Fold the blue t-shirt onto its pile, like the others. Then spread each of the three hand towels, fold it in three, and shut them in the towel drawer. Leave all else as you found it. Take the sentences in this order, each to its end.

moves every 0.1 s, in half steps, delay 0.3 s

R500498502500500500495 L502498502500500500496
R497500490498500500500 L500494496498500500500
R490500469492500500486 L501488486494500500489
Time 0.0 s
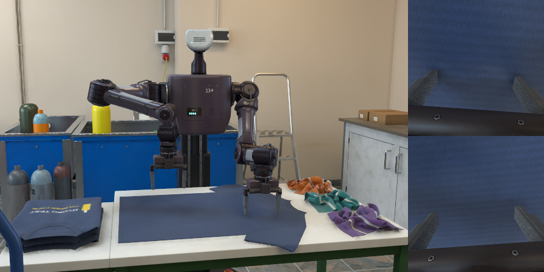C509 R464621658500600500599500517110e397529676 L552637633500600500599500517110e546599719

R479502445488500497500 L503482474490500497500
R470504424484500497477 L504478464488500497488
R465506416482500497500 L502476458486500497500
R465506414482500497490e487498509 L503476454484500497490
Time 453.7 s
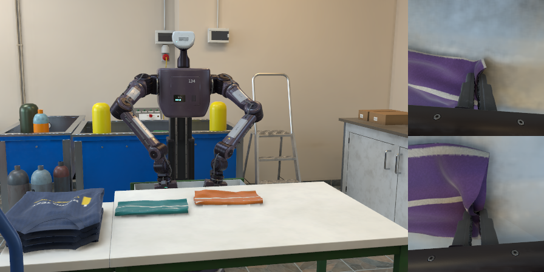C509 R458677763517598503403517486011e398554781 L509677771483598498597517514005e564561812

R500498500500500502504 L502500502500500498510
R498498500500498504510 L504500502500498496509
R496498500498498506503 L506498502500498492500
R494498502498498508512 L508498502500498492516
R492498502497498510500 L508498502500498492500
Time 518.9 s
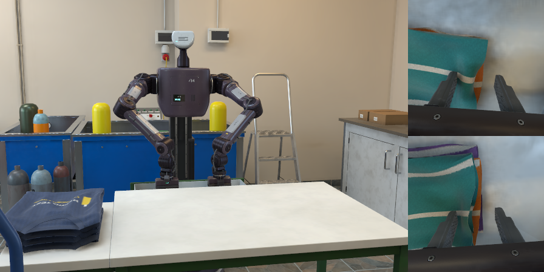C509 R455671761500600500401501484054e401553781 L519671770500600500599500516054e563555808

R490498500 L508498502
R486498499 L512498503
R484498499498500500497 L516498505500500500497
R482498499 L518500507
R482500499 L518500507
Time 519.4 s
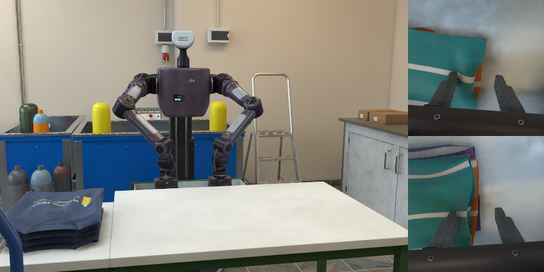C509 R453671761500600500401501484054e400552781 L520671770500600500599500516054e564554808

R482500499 L518500505
R484500499 L518500503
R488500497 L512500503
R492500500 L506500504
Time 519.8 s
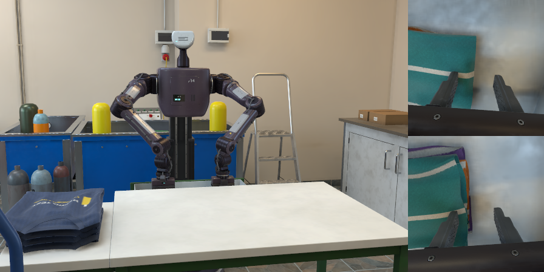C509 R449671760501600500401500484051e397552782 L524671771500600500599500515051e566554810

L504500504
L502500502
hold
hold
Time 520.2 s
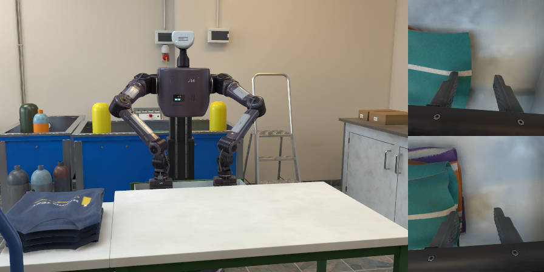C509 R447671760501600500401500484051e396552782 L526671771500600500599500516051e567554810

R500484502e504488494 L500482502
R500466502 L498464502
R500448502 L498448500
R502438502500500500497 L498438500e514464497
R502434502 L498434502
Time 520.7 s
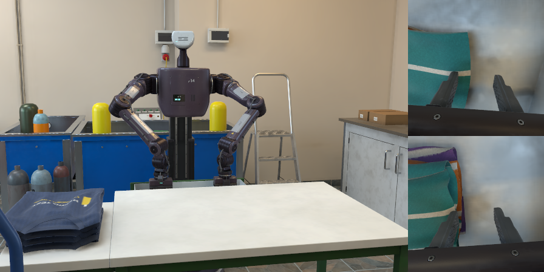C509 R447669760500600500401500484051e395549781 L526669771500600500599500516051e569552811

R502432502 L498434502
R502432502 L498434502
R502434502 L496432502500500500497
R502434502 L498434502
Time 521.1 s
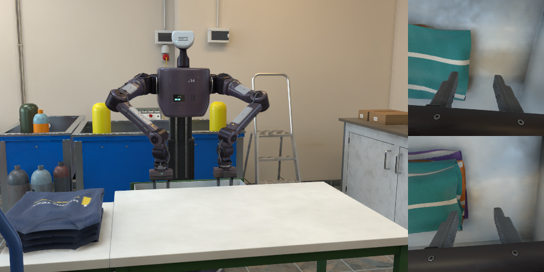C509 R448656760501600499401500484051e390541781 L525656771500600500599500516051e573544811

R502436502 L498436502e508468500
R502452502 L498452502e504472498
R500470502 L498470502
R500486502 L500486502
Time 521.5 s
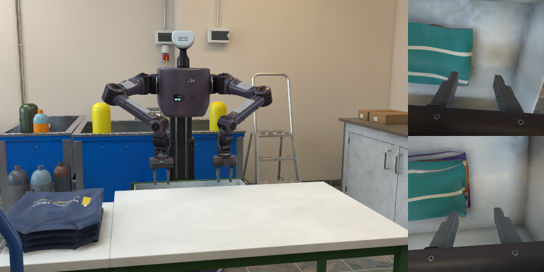C509 R448641760501600499401500484049e387534781 L525641771500600500599500516050e577537812

hold
hold
R497500516498500500497
R495498534496500500491
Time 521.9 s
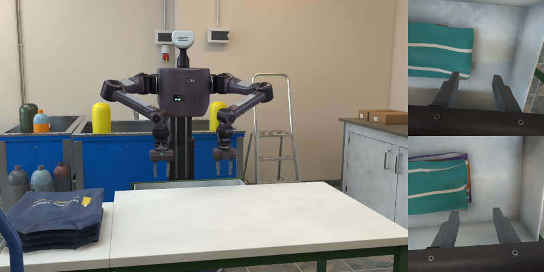C509 R448636760500600500401500484048e386532781 L525636771500600500599500516048e577535812

R490498550494500500500
R488500558492500500484e482498509
R489500564492500498500
R489498564492500498488
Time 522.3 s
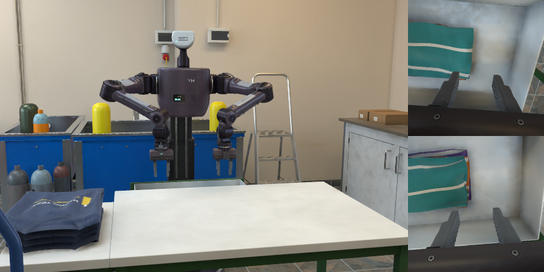C509 R448636764501600498401500484048e383532783 L525636771500600500599500516048e577535812

R487500564492500500500
R487500562490500500493
R489500562490500498500
R489500562490500498492
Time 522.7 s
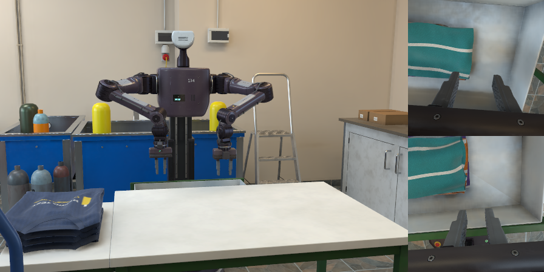C509 R445636778502600491401500484025e378533785 L525636771500600500599500516048e577535812

R487506562
R489514560496500500490e502516500
R490528554e506522500
R492542544e504532504
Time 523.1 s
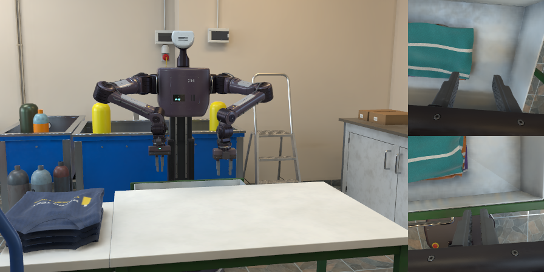C509 R443636791503599484401500484010e375536788 L525636771500600500599500516048e577535812

R495554528e504532504
R497560514
R500562506
R500560502e493542518
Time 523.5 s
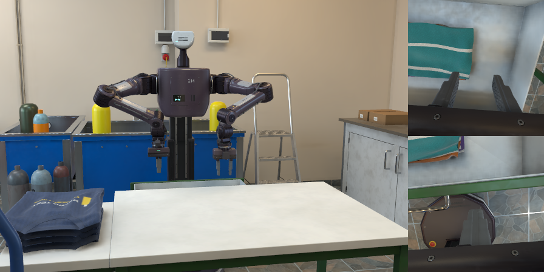C509 R441643802503599483401500484000e376542788 L525636771500600500599500516048e577535812

R498544502e491536520
R498528502
hold
hold
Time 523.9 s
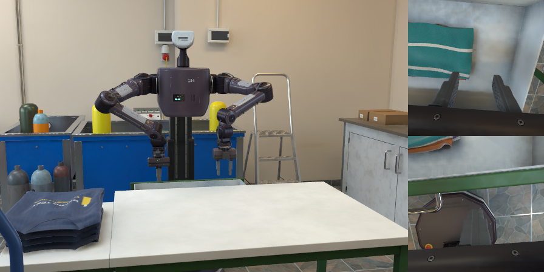C509 R441657802502599483401500484000e376550791 L525636771500600500599500516048e577535812

hold
R500500502
hold
R500500500
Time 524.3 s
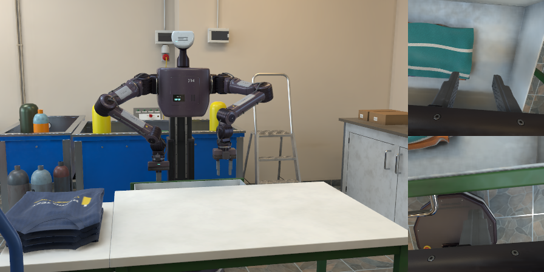C509 R441659802503599483401500484000e376551791 L525636771500600500599500516048e577535812

R502498492498500500500
R505498484
R505498474496500500500
R505500468496500500500
R506500464494500498500
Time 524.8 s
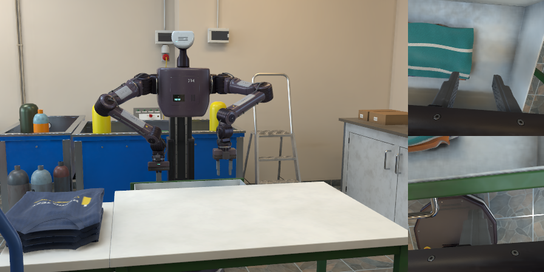C509 R441659800503598482401500484000e376551791 L525636771500600500599500516048e577535812

R506498462492500498500
R506498460490500500500
R506498454488500499500
R506498454488502497500
